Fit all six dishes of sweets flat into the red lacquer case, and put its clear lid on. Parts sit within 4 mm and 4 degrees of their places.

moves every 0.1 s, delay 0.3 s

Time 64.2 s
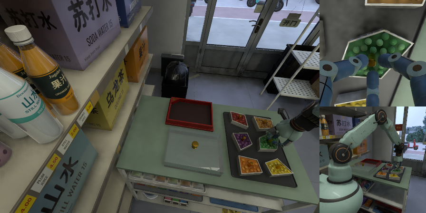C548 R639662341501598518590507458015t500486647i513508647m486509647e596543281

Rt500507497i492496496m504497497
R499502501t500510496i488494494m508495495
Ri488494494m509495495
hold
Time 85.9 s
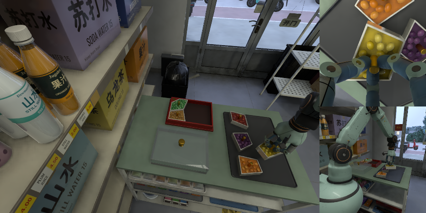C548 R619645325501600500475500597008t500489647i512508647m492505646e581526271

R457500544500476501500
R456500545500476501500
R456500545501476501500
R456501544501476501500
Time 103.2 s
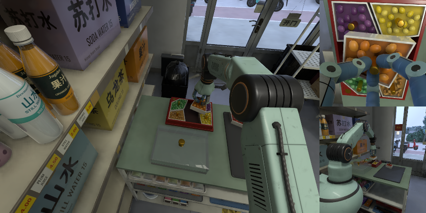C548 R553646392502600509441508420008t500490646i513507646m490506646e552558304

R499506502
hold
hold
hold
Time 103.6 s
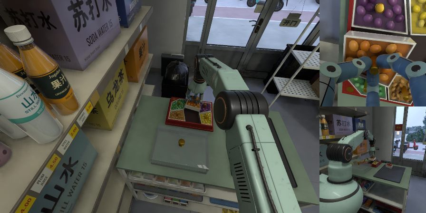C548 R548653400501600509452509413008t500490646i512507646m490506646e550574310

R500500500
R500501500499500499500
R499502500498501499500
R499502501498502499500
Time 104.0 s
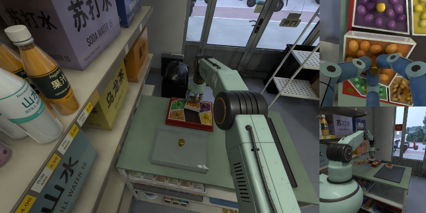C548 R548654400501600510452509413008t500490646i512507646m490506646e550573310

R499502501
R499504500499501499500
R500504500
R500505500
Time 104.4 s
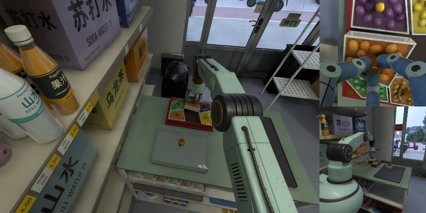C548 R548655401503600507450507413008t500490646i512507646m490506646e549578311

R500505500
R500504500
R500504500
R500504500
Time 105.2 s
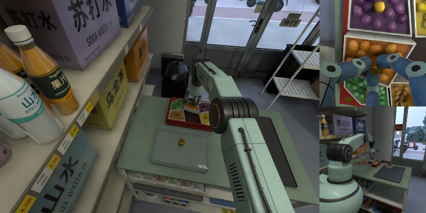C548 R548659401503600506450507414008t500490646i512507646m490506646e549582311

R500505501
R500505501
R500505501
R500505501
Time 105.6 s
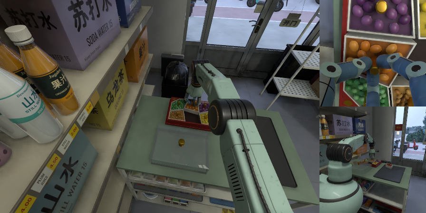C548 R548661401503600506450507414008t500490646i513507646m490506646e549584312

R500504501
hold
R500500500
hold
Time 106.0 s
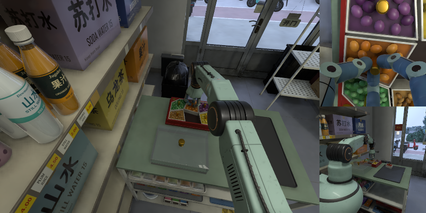C548 R548663401503600506450507414008t500491646i513508646m490507646e549585312

hold
Rt501504498
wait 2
R501499501t501504498i490495495m508497496
R501498501t500502499i496498498m503499498
R501494500t500499500i501500500m499500500
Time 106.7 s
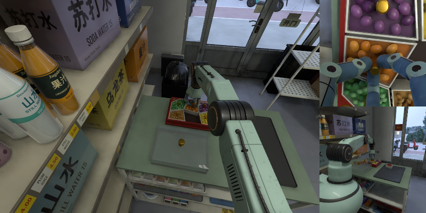C548 R548663401503600506450507414008t500491646i513508646m490507646e549585312

R502488500t500497500i502501500m498501500
R509476497501501501500t500495500i504502500m496502500
R519466493502503501500t500488501i509505500m490505500
R534465487503507501500i506503500
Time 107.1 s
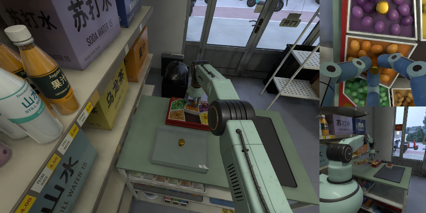C548 R548661401503600506450507414012t500489646i514509647m488508647e549583312

R547471483504510501500t500493500m494503500
R554482481504511501500t500497500
R557493480503511500500
R559499480501511500500
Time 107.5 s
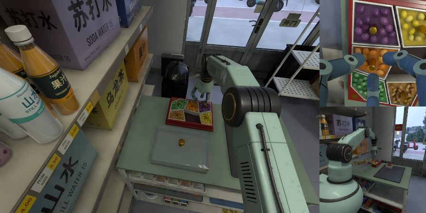C548 R560648398502599510443510418030t500478647i521512647m480512647e554568308

R559501480499512501500
R558504480497512501500
R557509481495511502500
R552518483493510502500
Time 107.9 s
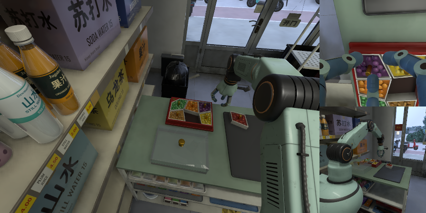C548 R585645389503599513430512429032t500477646i521512647m479512646e566555301

R543523487492509502500
R529520492494506502500
R515514495497503501500
R505507498
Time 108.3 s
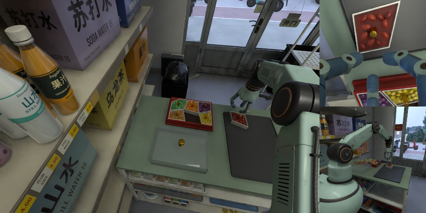C548 R611652380501600503418503442032t500477646i521512647m479512646e581563301

hold
hold
hold
R499502500t500505500i496497500m504497500
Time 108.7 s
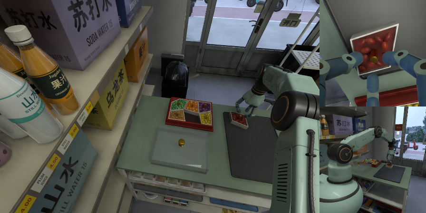C548 R615656379500600500417500445032t500476646i521512647m479512646e584568302

R498505500
R497511500t500505500i496498500m504497500
R496516501t500505500i495498500m504498500
R497518501t500505500i495498500m504498500
R499517500t500505500i495497500m504498500
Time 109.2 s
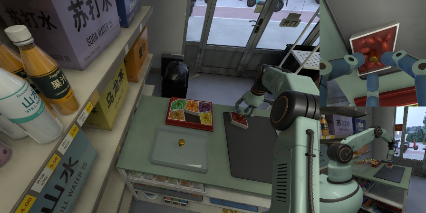C548 R615657379500600501417501445025t500480647i518510647m482510647e583568302

R500513500t500505500i495497500m504498500
R500507500500500500500t500505500i495497500m505498500
Rt500499500i499499500m505497500
Rt500502499i497498498m503498498
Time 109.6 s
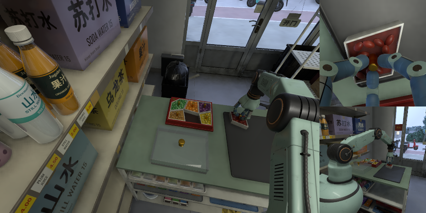C548 R613664379500600500417500444014t500486647i513508647m486508647e583572303

Rt500506497i492496496m506496496
Rt500509495i489494493m509495494
Rt500508496i490495494m508496495
Ri491495495m509496495
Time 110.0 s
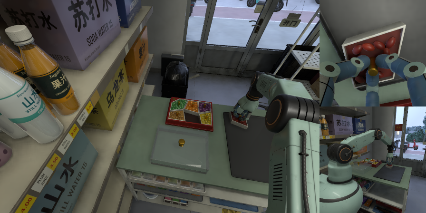C548 R613666379500600500417500444009t500488647i511506647m489506647e583573304

R500499500
R500494500m509495495
R499485501500501500500
R496470501500505500500
R492459500500510500500
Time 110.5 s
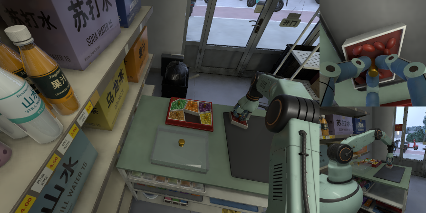C548 R613666379500600500417500444008t500489646i511506646m489506646e583573304

R485459500500519500500
R478468500500527500500
R472480500500534500500
R470493500500538500500
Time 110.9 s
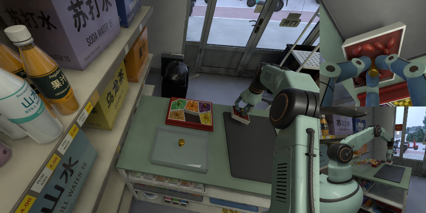C548 R611652379500600501411500454008t500489646i511506646m489506646e582566302

R469499500500540500500
R468500500500541500500
R469499500500540500500
R469500500500540500500
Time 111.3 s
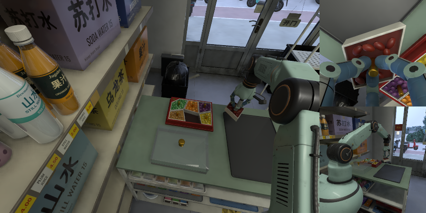C548 R598645379500600501400500506008t500489646i511506646m489506646e575557300

R469500500500540500500
R468499500500540501500
R468500500500540501500
R469500500500540500500
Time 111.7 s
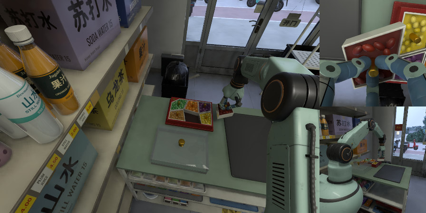C548 R584645380500600502422499563008t500489646i511506646m489506646e568552299

R469499500500540500500
R468499500501541501500
R468500500501541501500
R469500500500540501500
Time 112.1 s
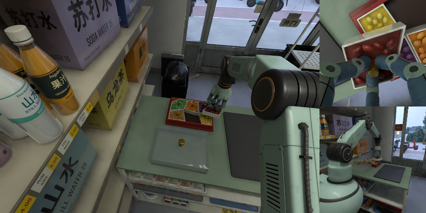C548 R570645380500600502472498596008t500489646i511506646m489506646e562550299

R469501500500540501500
R471504500500538501500
R476512500500532501500
R481519500500525501500
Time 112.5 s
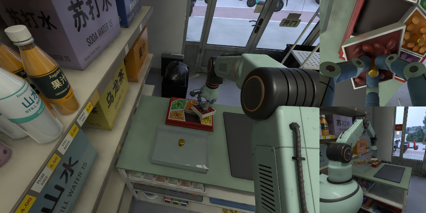C548 R556646380499600503533498594008t500489646i511506646m489506646e555548298

R488519500500516500500
R494513500500507500500
hold
R500501500
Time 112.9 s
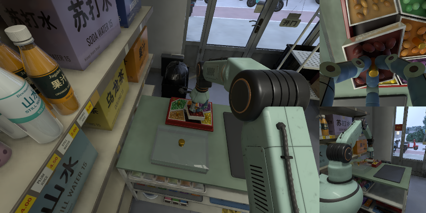C548 R546652380499600503570499571008t500489646i511506646m489506646e550550300

R501500500501500500500
R500500500
R500499500
hold
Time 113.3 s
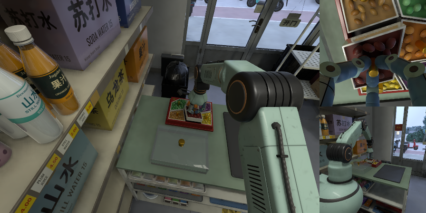C548 R545654380499600503573499569008t500489646i511506646m489506646e549552301

R500501500
R499502501500501500500
R498502501
R498502501501500500500
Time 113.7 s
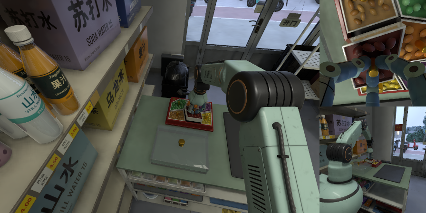C548 R545654380499600504573498569008t500489646i511506646m489506646e550552300

R499503501
R500505500
R500506500
R500505500
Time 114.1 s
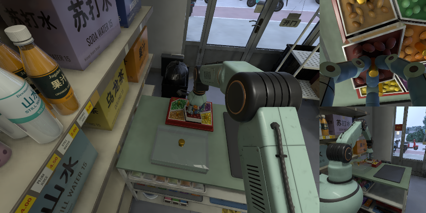C548 R545656380499600504573498568008t500489646i511506646m489506646e549552301

R500504500
R500505500
R500505500
R500505499
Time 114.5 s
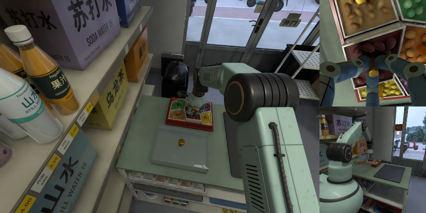C548 R544658380499600504573498568008t500489646i511506646m489506646e549554302

R500505499
R500506499
R500505499
R500505500
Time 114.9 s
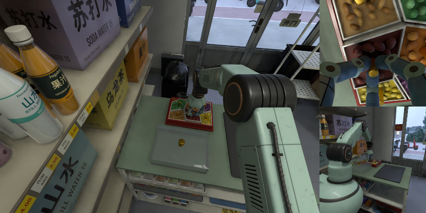C548 R544660380499600504573498568008t500489646i511506646m489506646e549555302

R500505500
R500504500
R500502500
hold
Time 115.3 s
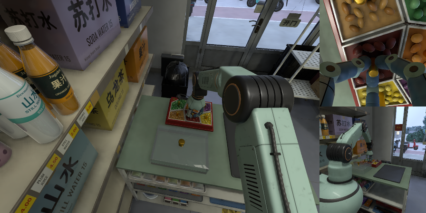C548 R544663380499600504573498568008t500489646i511506646m489506646e549556303

hold
Rt500506497i493495496m507496496
R500498499t500502499i498498499m502499499
R500493499t500499500i501501500m499501500
R499486498t500497500i503502500m497502500
R495473488500499500500t500495500i504502500m496502500
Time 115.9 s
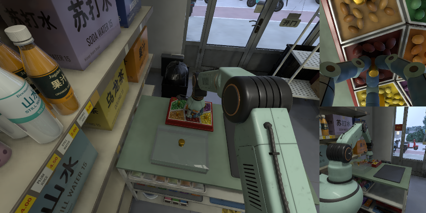C548 R544664380499600504573498568008t500489646i511506646m489506646e549557303

R489462475499498500500t500483500i515508499m486508500
R482462458499497500500t500483500i515509499m486508500
R477470446498496499500t500487500i511507500
R475481439497495499500m495503500
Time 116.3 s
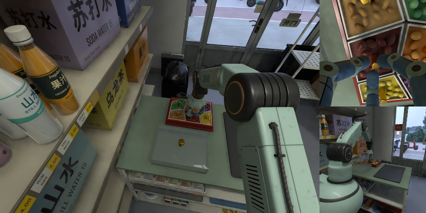C548 R543655376499600504572498569017t500484646i515508647m485509646e548546297

R475494439497495499500
R478503444497496500500
R480508451498497500500
R488509470498498500500
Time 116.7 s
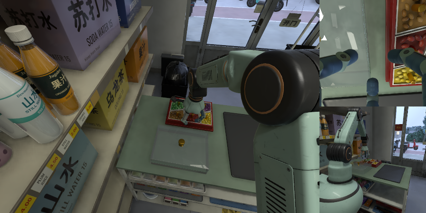C548 R534644356500600503569498573047t500468646i527516646m473516646e545531285

R495507488
R499505497
R500502500
hold
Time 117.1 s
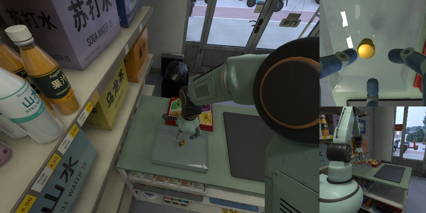C548 R526647336500600501565499576048t500468646i528516647m472516646e542524276

hold
R499503499t500505500i496497500m504498500
R497508498
R496514498t500505500i496497500m504498500
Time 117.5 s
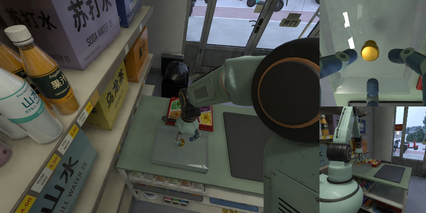C548 R526648335500600500565500576048t500468646i528516647m472516646e542524276

R497518498t500505500i496498500m504498500
R499515499t500505500i496498500m504498500
R500510500t500505500i496498500m504498500
R500505500t500505500i496498500m504498500
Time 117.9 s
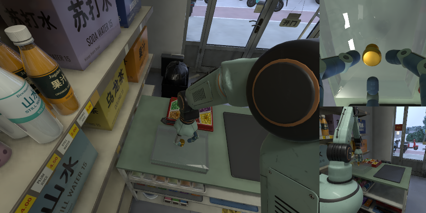C548 R525653334500600500565500576038t500473646i524513647m476514646e541527279

Rt500505500i496498500m504498500
Rt500499500i499500500m504498500
Rm504497500
Rt500504499i496497498m502498499
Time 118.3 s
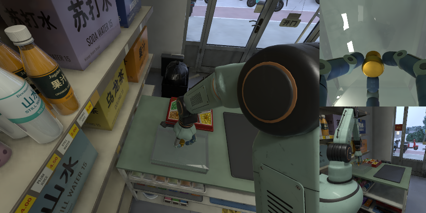C548 R525657334500600500565500576029t500478647i520512647m480512646e540528280

Rt500509497i491494496m507496496
Rt500511496i488493495m509495495
Rt500509496
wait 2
R500499500m509495496
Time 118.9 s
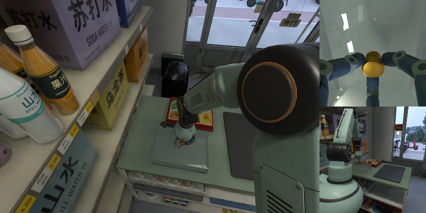C548 R524657334500600500565500576025t500480646i518511647m483510646e540528280

R500493500
R500485501
R501471505t500510496i488493494m510494495
R504460512t500511496i486492493m512494494
R510462526t500512495i485491492m513493493
R514469541
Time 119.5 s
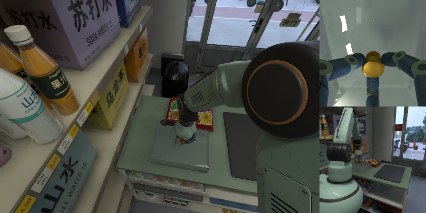C548 R525652334500600500565500576025t500480646i518511647m483510646e541527278

R517484551
R519495555501500500500
R520499557
R520500557
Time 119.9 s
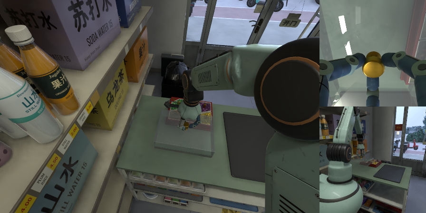C548 R530637351500600500565500576024t500480647i518512647m483510646e544527280

R520501556
R519502555
R516508546502501500500
R512514536
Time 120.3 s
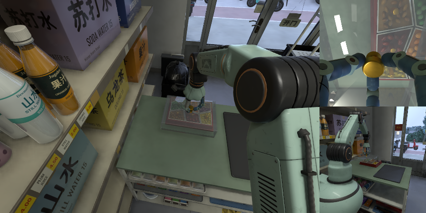C548 R538637373500600500565500576024t500480647i518512647m483510646e546539291

R506514521
R502511508
R501505501
R500500500
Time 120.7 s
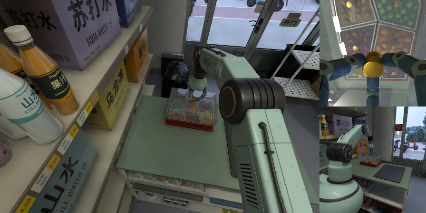C548 R545642391500600500565500576024t500480647i518512647m483510646e549563305

hold
hold
hold
R500500499m513494494
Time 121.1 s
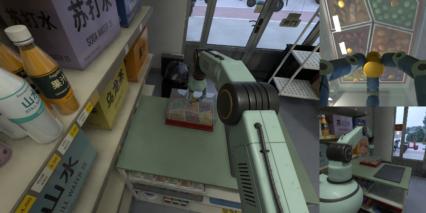C548 R545644392500600501565499576024t500480647i518512647m483510646e549563306

R499501499500499500500
R499501499
R499501500499499500500
R500502500
R500504499
